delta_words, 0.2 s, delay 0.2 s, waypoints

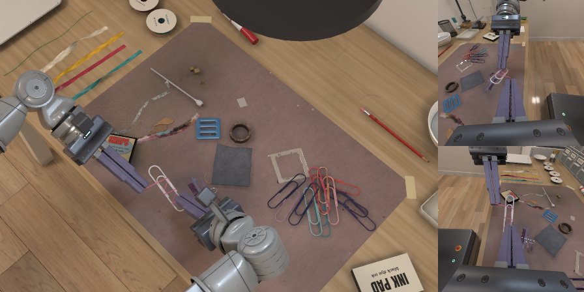R -57 959 383, -52 62 59, 75 0 67, 1. L -136 941 406, 70 54 -46, -55 0 -83, 1. Camera 1046, 0 89 46, 100 -1 0

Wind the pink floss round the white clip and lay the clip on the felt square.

R right 4 away 2 tipaway 0 close 1 L right 5 up 1 away 2 ccw 3 open 3
